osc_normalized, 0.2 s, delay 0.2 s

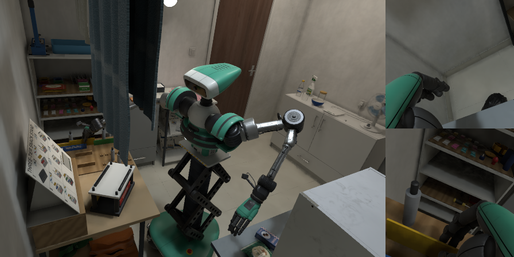R 482 -636 57, 29 -13 -95, -21 -98 8, 8, tips 15 36 125, 23 59 125, 6 59 125, -10 40 66, -21 39 60. L 172 482 151, -5 0 -100, -100 -1 5, 96, tips 15 12 123, 21 -106 124, 4 -106 125, -13 -107 122, -28 -104 102. Base. Camera 907 877 1014, -60 -65 -47, -77 62 13

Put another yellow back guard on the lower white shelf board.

[0.000, 0.000, 0.000, 0.000, 0.000, 0.000, 1.00, 0.000, 0.008, 0.000, 0.001, -0.001, -0.001, 0.000, -0.021, 0.001, 0.000, 0.000, 0.000, 0.000, 0.000, 0.000, 0.000, 0.000, 0.000, 0.000, 0.000, 0.000, -1.00, 0.000, 0.000, 0.000, 0.000, 0.000, 0.000, 0.000, 0.000, 0.000, 0.000, 0.000, 0.000, 0.000, 0.000, 0.000, 0.000, 0.000, 0.000]
